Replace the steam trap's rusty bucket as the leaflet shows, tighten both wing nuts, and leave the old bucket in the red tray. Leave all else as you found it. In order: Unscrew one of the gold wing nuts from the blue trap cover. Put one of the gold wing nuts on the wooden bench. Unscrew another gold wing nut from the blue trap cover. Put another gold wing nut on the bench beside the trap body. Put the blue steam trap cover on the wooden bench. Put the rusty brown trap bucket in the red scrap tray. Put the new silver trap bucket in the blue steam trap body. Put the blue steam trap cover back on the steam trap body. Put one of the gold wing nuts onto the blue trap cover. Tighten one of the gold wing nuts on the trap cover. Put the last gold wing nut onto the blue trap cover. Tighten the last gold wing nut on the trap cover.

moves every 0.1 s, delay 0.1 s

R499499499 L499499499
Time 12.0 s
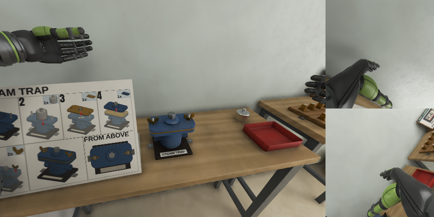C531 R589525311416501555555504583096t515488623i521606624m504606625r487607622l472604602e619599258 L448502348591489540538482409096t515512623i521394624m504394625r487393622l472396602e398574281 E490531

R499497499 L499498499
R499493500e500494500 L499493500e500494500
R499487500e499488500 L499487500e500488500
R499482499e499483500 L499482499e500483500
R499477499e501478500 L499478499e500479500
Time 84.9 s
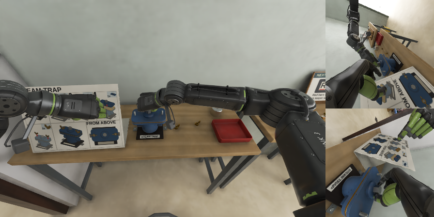C543 R484602355497582557400500495011t515528625i515565626m506543574r490540566l479539560e582556308 L443584328497582557400500495020t515478624i516430625m506456574r490460566l479461560e378582256 E498543

Rt501516495i502485495m500500498r500500498l500500498
Rt503527490i504476490m500500497r500500497l501500497
Rt503530488i505474488m500500497
Ri505473488m500500497r500500497l501501497
Rt503529489m500500497r500500497
Rm500500497l500500498
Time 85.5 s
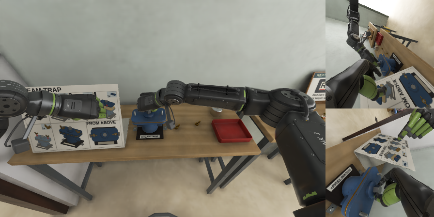C543 R484602355497582557400500495008t515530624i515562625m506544571r490540563l479539557e583556308 L443584328497582557400500495020t515478624i516430625m506456574r490460566l479461560e378582256 E498543

Rm500500497r500500497l500500498
hold
R501495498m500500497r500501497l500501498
R501489498
R501483499m500500497r500501498l500501498e500488501
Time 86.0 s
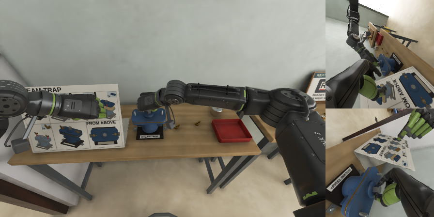C543 R484602355497582557400500495008t516530624i516562625m506544567r490540559l479540554e583556308 L443584328497582557400500495020t515478624i516430625m506456574r490460566l479461560e378582256 E498543

R501477499
R501477498
R501476497m500501498r499501499l500501499
R500475498
R501473498
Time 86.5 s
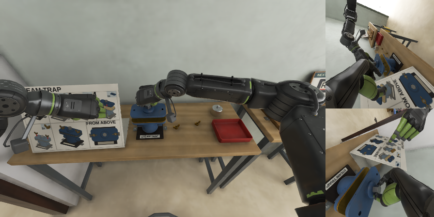C543 R484592354497582557400500495009t516530624i517562625m506544563r490542557l478542551e583550308 L443583328497582557400500495020t515478624i516430625m506456574r490460566l479461560e378581255 E498543

R512478494
R530484487
R545491481 L502498498
R552495478e547499475
R552498478e546498471
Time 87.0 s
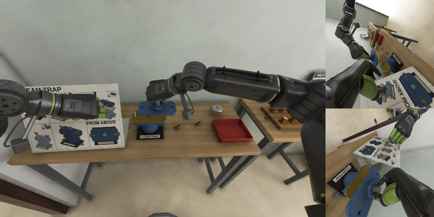C543 R498585349497582558400500495009t517530624i517562625m506545562r490542556l478542551e594547303 L444583327497582557400500495020t515478624i516430625m506456574r490460566l479461560e378581255 E498543

R551499478 L500498499
R551499478 L505499500
R552500478 L516500501
R548508480 L528499503
R542522483 L539499505
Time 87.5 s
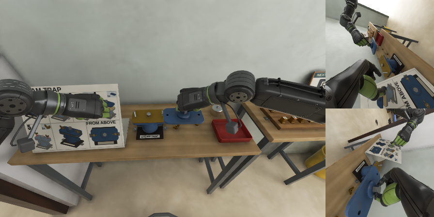C543 R525586339497581558400500495009t517530624i517562625m506545562r490542556l478542551e617548284 L448584328497582557400500495020t515478624i516430625m506456574r490460566l479461560e379582258 E498543

R528536488 L544499507
R513547494e506515489 L545500509
R502551498e499516500 L540502515
R499552498t500528489r500501499e496517504 L535505523
R499544497 L530507529
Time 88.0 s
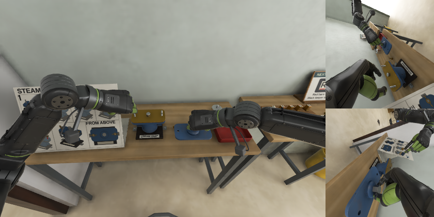C543 R535607335497582557400500495009t517530624i517562625m506545562r490542556l478542551e625556272 L468584334497582557400500495020t515478624i516430625m506456574r490460566l479461560e393587278 E498543

R499534497500500499500 L526508533
R499521498 L522510534
R499512498 L519514534
R499506497 L513517525
R499505497 L506519512
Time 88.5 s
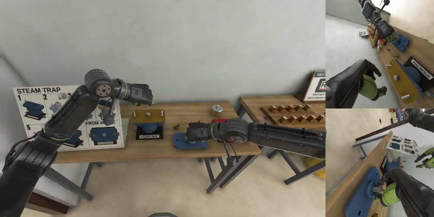C543 R535626335497582557400500495009t517530624i517562625m506545562r490543556l478542551e623563274 L483591353497582557400499495020t515478624i516430625m506456574r490460566l479461560e408588289 E498543

R499502498 L500515502
R498499498 L498507498
hold
hold
hold
hold
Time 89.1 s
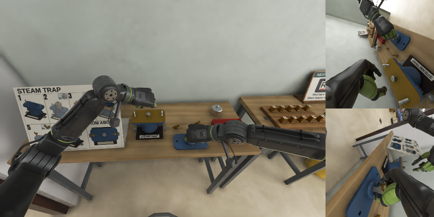C543 R535628335497582557400500495009t516530624i516562625m506545562r490543556l478542551e623565274 L484596355497582557400500495020t515478624i516430625m506456574r490460566l479461560e410591289 E498543

L498499499
L497498499
hold
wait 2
R500502499t500515495i502486495 L501509498
Rt500499500i500499500 L503518498
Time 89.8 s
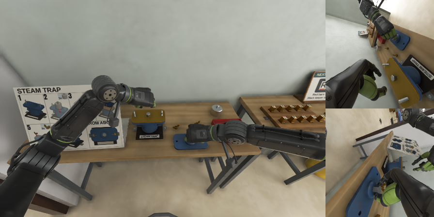C543 R535628335497582557400500495009t516530624i516562625m506545562r490543556l478542551e623565274 L484596355497582557400500495020t515478624i516430625m506456574r490460566l479461560e410591289 E498543

R500502499500500500500t500498500i500502500 L503522499500501500500
Rt500496500i500504500 L502520499
Rt500491500i500510500m500499503r500499502l500499501 L501517499
Rt500491500i500511500m500499507r500498506l501498505 L499514499
Rt500495500i499509500m500499509r500499504l500499503 L499507499
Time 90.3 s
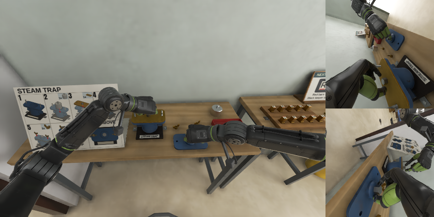C543 R535628335497582557400500495019t516523624i516570626m506544564r490542557l478542552e623565274 L485608355498582557400500496020t515478624i516430625m506456574r490460566l479461560e410596285 E498543

R499499499i499502500r500497504l501498506
Ri499499500m500500505r500499505 L500499499
hold
Ri500499500m500500502l500500502
Rr500500502
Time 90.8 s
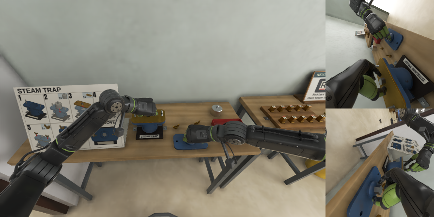C543 R535629335497582557400500495024t516520624i515574626m506543573r490540564l479539558e623565274 L485609355498582557400500496020t515478624i516430625m506456574r490460566l479461560e410597285 E498543

Rr500500501
R498498499
hold
L500499499
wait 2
R499488499 Lt500496500i500503500
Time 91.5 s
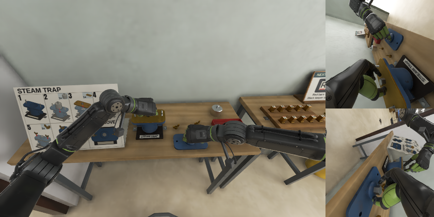C543 R535628335497582557400500495024t516520624i515574626m506543574r490540566l478539559e623565274 L485609355498582557400500496020t515478624i516430625m506456574r490460566l479461560e410597285 E498543

R499476499
R499464499
R499456499 Lt500497500i500503500
R499452499 Lt500497500
R499452499 Li500503500
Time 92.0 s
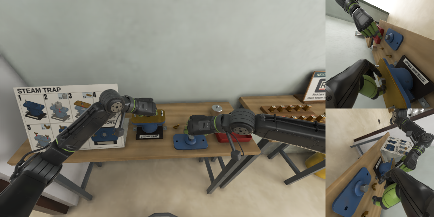C543 R535612335497582558400500495024t516520624i515574626m506543574r490540566l478539559e624559273 L485609355498582557400500496013t515473624i516433625m506456574r490460566l479461560e410597285 E498543

R499452499 Lt500497500i500503500
R499454499e500481500 Lt500497500e500500500
R499463499 Lt500501500i500503500
R499474499 Li500503500
R499486499 Li500503500
